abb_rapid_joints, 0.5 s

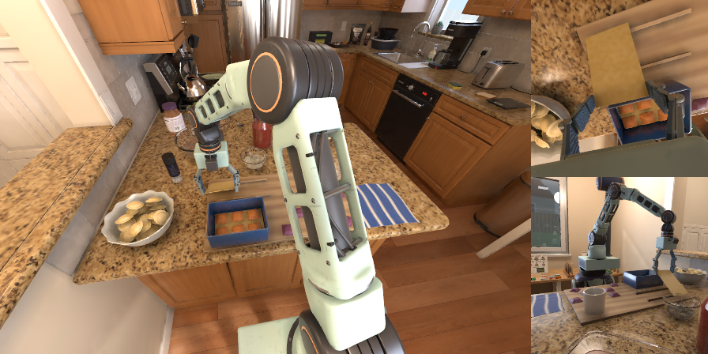R joints -9 34 19 91 -12 58 32, 521 205 1024, -1 1 -100, -2 -100 -1, 107. Torso joints 411. Base. Camera 2 122 1553, 72 -12 -68, -16 -99 0
MoveAbsJ [-8.8,34.1,19.0,90.8,-11.9,57.5,32.4], vmax, fine, tool0;
g_MoveTo 106.7;
Set_torso [411.1];
Set_base [0.0,0.0,0.0];

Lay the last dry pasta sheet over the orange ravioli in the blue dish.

MoveAbsJ [-8.6,32.0,19.4,89.0,-11.0,61.5,31.8], vmax, fine, tool0;
g_MoveTo 106.0;
Set_base [0.0,-0.2,0.0];
